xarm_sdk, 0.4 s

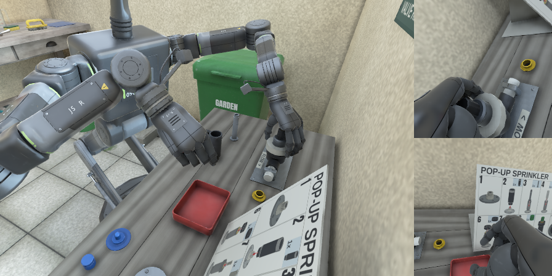R 519 -135 187, 11 40 -91, 97 -26 0, 22, tips 15 21 124, 15 72 126, 7 44 74, -10 41 66, -21 39 60. L 576 150 81, 0 1 -100, -94 35 1, 79, tips 16 0 124, 21 -94 125, 4 -94 125, -13 -94 122, -27 -93 108. Base. Camera 769 -434 511, -52 63 -58, 76 65 2
right.set_servo_cartesian([519.0, -135.4, 186.8, 179.7, -24.8, 75.2])
right.set_gripper_position(197)
right.move_thumb(15.5, 20.7, 124.3)
right.move_index(15.3, 71.9, 125.6)
right.move_middle(6.6, 44.1, 74.4)
right.move_ring(-9.6, 40.7, 66.1)
right.move_little(-21.4, 39.4, 59.8)
left.set_servo_cartesian([575.8, 150.0, 81.4, 179.6, 0.4, -110.6])
left.set_gripper_position(697)
left.move_thumb(15.5, 0.1, 124.0)
left.move_index(20.9, -93.5, 125.4)
left.move_middle(4.3, -93.6, 125.3)
left.move_ring(-12.6, -93.6, 121.6)
left.move_little(-27.4, -93.1, 107.8)
base.move(0.0, 0.0, 0.0)

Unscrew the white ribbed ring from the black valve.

right.set_servo_cartesian([519.0, -135.4, 187.1, 179.7, -24.8, 75.3])
right.set_gripper_position(200)
right.move_thumb(15.3, 20.7, 124.3)
right.move_index(15.2, 72.1, 125.6)
right.move_middle(6.6, 44.1, 74.5)
right.move_ring(-9.7, 40.7, 65.6)
right.move_little(-21.3, 39.5, 59.8)
left.set_servo_cartesian([577.3, 149.5, 82.5, 180.0, -0.1, -147.6])
left.set_gripper_position(695)
left.move_thumb(15.5, 0.8, 124.0)
left.move_index(20.6, -92.9, 125.4)
left.move_middle(4.3, -94.0, 125.3)
left.move_ring(-12.6, -93.2, 121.5)
left.move_little(-27.7, -94.9, 107.6)
